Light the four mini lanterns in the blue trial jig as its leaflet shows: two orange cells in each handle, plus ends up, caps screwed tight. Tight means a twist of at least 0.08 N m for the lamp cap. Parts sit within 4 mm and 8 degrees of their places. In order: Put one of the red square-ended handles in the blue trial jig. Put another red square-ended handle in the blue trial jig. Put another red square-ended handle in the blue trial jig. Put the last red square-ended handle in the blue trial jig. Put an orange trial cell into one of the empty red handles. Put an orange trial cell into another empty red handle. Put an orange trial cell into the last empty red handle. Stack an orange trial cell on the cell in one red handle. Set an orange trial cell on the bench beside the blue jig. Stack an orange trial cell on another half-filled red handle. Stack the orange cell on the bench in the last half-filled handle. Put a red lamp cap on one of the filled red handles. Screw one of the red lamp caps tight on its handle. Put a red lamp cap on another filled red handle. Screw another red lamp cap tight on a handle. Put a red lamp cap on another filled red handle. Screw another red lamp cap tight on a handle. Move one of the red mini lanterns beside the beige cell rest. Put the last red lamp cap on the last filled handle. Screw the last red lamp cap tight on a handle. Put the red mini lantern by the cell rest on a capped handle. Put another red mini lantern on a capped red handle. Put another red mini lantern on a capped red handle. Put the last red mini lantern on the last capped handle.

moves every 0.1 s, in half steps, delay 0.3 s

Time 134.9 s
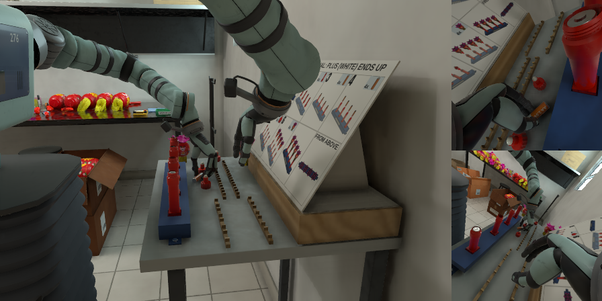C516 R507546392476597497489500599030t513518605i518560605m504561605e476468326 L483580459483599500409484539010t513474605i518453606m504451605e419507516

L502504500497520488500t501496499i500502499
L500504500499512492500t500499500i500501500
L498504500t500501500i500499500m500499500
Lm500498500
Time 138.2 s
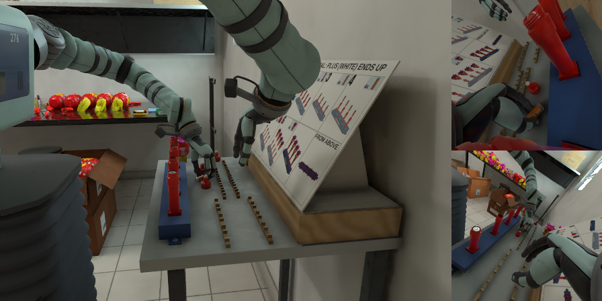C516 R507546392476597497489500599030t513518605i518560605m504561605e476468326 L484581458500600500422500562011t513474605i518451605m503450605e415509518

hold
hold
L498488500
L498472498500502498500
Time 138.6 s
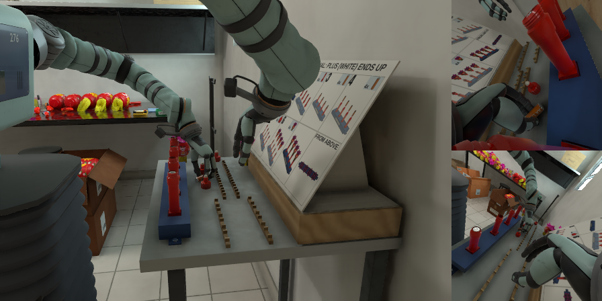C516 R507546392476597497489500599030t513518605i518560605m504561605e476468326 L484581458500600500422500562011t512474604i518451605m503450605e415509518

L501452488499510484500
L504442478499518466500
L500442472500526450500
L495446465501536440500
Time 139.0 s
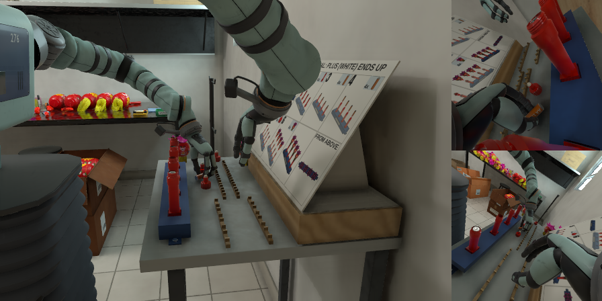C516 R507546392476597497489500599030t513518605i518560605m504561605e476468326 L484578458501600500422500562011t513474604i518451605m503450605e415507518

L490452459502542436500
L482456452504544434500
L475456446506544432500
L469456439510544433500
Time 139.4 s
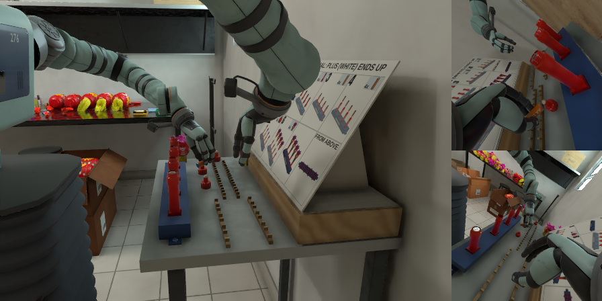C516 R507546392476597497489500599030t513518605i518560605m504561605e476468326 L485566452535594497440524577011t513474604i518451605m503450605e408508521

L467458439512544431500
L465460439514542431500
L461462438514540431500
L461464440514538431500
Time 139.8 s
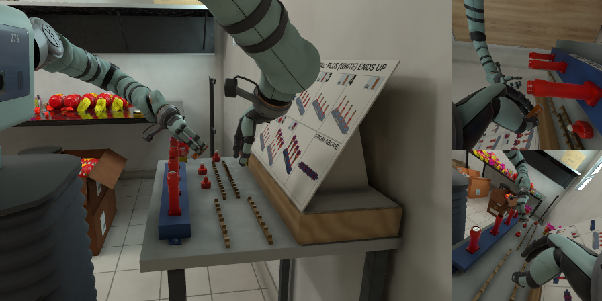C516 R507546392476597497489500599030t513518605i518560605m504561605e476468326 L482556440573566484486538591011t513474604i518451605m503450605e400516521

L463474444514532435500
L464486449511524443500
L475502464507516463500
L486514481503508484500
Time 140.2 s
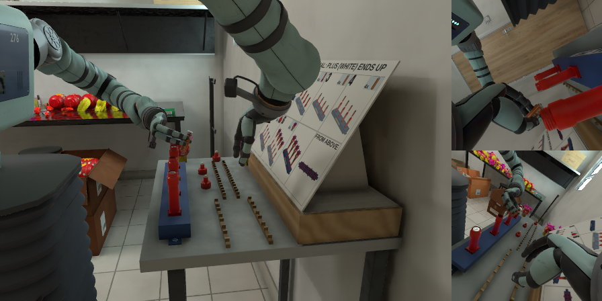C516 R507546392476597497489500599030t513518605i518560605m504561605e476468326 L475546426590525463532521592011t513474604i518451605m503450605e397524518

L493512491500502496500
hold
hold
hold
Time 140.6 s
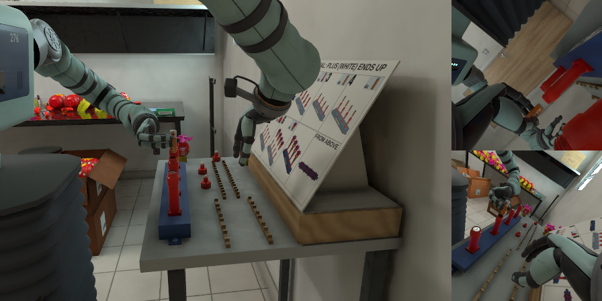C516 R507546392476597497489500599030t513518605i518560605m504561605e476468326 L469546418588501453547504588011t513474604i518451605m503450605e397531514

hold
hold
L498498500
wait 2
L498498500502500498500
L498498498504500498500
L498502498
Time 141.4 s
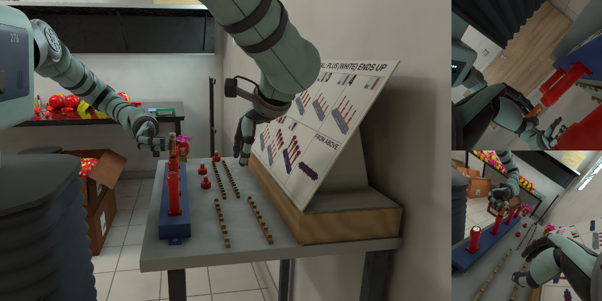C516 R507546392476597497489500599030t513518605i518560605m504561605e476468326 L469547418588501453547504588011t513474604i518451605m503450605e396532514

L498506500
L498508500
L498508498
L498506498
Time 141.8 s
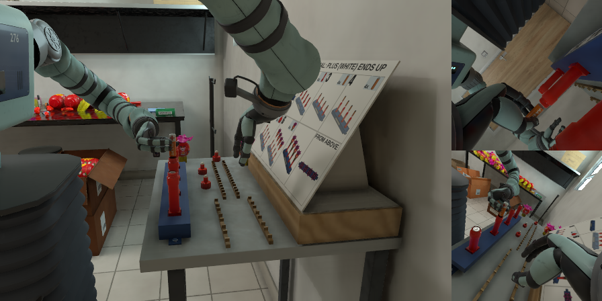C516 R507546392476597497489500599030t513518605i518560605m504561605e476468326 L469547418588501453547502588011t513474604i518451605m503450605e397531514

L498504498
hold
hold
L498498500
